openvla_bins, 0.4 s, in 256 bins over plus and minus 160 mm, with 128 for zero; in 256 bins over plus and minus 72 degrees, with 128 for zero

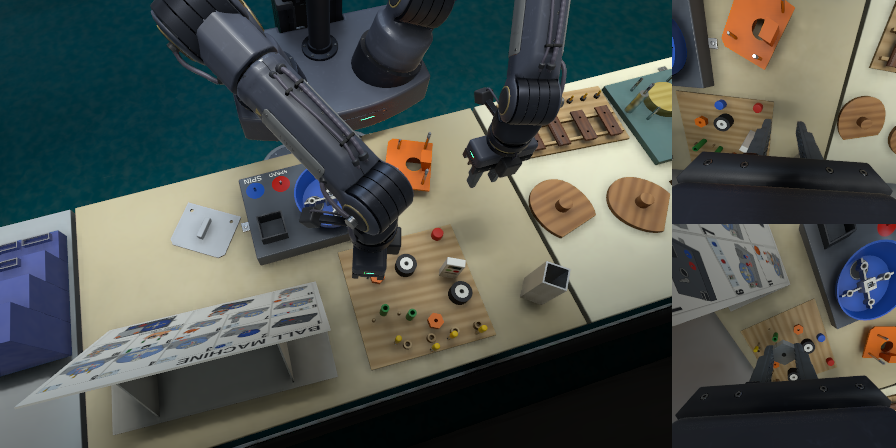R 51 63 721, 1 42 91, 7 -91 42, 28. L 289 -91 842, 0 41 91, 96 -26 12, 35. Base. Camera 913, 0 -41 -91

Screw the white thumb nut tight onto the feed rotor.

115 88 150 128 106 80 1 128 128 128 128 128 128 81 128 128 128
